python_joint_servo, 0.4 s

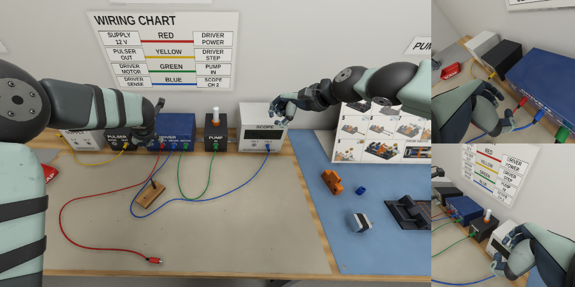R joints 151 36 27 98 13 -28 -16, 555 -164 236, -10 44 -89, 98 20 -1, 12, tips 14 22 91, 14 57 92, 5 37 62, -9 34 55. L joints 139 3 15 95 33 -17 75, 600 212 108, 32 -35 -88, -25 -93 27, 12, tips 14 -22 91, 14 -57 92, 5 -36 63, -8 -34 56. Torso joints 635. Base. Head 0 45. Camera 136 -1 569, 70 0 -71, 0 -100 0
right.servo_j([2.640, 0.620, 0.464, 1.717, 0.236, -0.482, -0.278])
right.gripper.move(0.012)
right.move_thumb(0.014, 0.022, 0.091)
right.move_index(0.014, 0.057, 0.092)
right.move_middle(0.005, 0.037, 0.062)
right.move_ring(-0.009, 0.034, 0.055)
left.servo_j([2.417, 0.056, 0.268, 1.653, 0.582, -0.299, 1.301])
left.gripper.move(0.012)
left.move_thumb(0.014, -0.022, 0.091)
left.move_index(0.014, -0.057, 0.092)
left.move_middle(0.005, -0.036, 0.063)
left.move_ring(-0.008, -0.034, 0.056)
torso.move(0.635)
base.move(0.000, 0.000, 0.000)
head.move(0.000, 0.787)

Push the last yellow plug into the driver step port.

right.servo_j([2.622, 0.563, 0.507, 1.790, 0.282, -0.307, -0.116])
right.gripper.move(0.011)
right.move_index(0.014, 0.056, 0.092)
left.servo_j([2.543, 0.131, 0.217, 1.774, 0.444, -0.213, 1.011])
left.move_middle(0.005, -0.036, 0.062)
base.move(0.000, 0.000, -0.001)
